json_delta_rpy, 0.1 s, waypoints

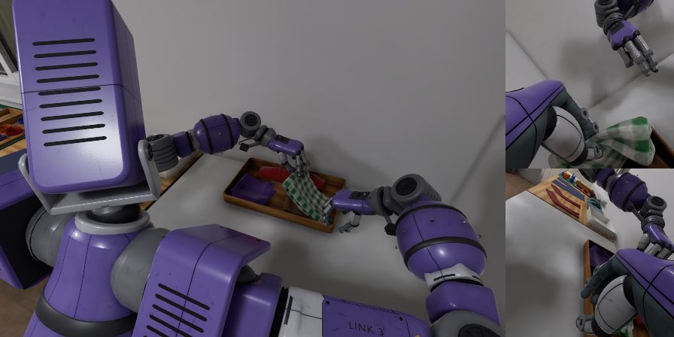R 447 -316 914, 5 16 -99, 26 95 17, 22, tips 15 28 124, 24 65 125, 6 66 125, -10 40 66. L 605 -169 932, 0 -43 -90, -1 90 -43, 3, tips 15 -31 125, 24 -47 125, 9 -50 127, -10 -43 56. Base. Camera -58 -320 1468, 71 34 -61, 41 -91 -3

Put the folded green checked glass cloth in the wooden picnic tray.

{"right": {"position": {"x": 0.9, "y": -0.3, "z": 0.0}, "thumb": {"thumb_x": 0.0, "thumb_y": 0.1, "thumb_z": 0.0}, "index": {"index_x": 0.0, "index_y": 0.5, "index_z": -0.2}, "middle": {"middle_x": 0.0, "middle_y": 0.2, "middle_z": 0.0}, "ring": {"ring_x": 0.0, "ring_y": 0.1, "ring_z": -0.2}}, "left": {"position": {"x": -0.3, "y": 8.8, "z": -8.7}, "rotation": {"roll": -0.9, "pitch": -0.2, "yaw": 0.9}, "grip": 0.00, "thumb": {"thumb_x": 2.5, "thumb_y": -21.8, "thumb_z": -7.0}, "index": {"index_x": -3.7, "index_y": 9.0, "index_z": -3.7}, "middle": {"middle_x": -3.2, "middle_y": 11.4, "middle_z": -6.1}, "ring": {"ring_x": 0.0, "ring_y": 0.0, "ring_z": -0.1}}, "base": {"forward": -0.7, "left": 0.0, "turn_left": 0.0}}
